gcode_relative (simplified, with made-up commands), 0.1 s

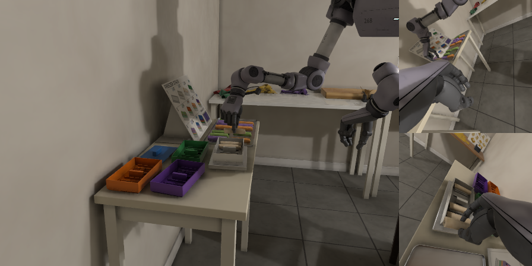R 530 -260 94, -3 -5 -100, 76 65 -6, 6, tips 15 32 123, 22 61 125, 5 44 65, -12 42 57, -28 39 52. L 298 140 124, 1 -4 -100, -14 99 -4, 22, tips 15 -28 124, 22 -65 126, 5 -65 125, -11 -40 66, -27 -38 59. Base. Camera 1133 867 455, -35 -89 -29, -93 37 0

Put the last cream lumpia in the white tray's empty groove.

T1 G91 G1 X16.3 Y23.4 Z2.3 A-0.2 B0.2 C-0.1 S0.0
T2 G91 G1 X0.0 Y0.0 Z0.0 A0.0 B0.0 C0.0 S21.0
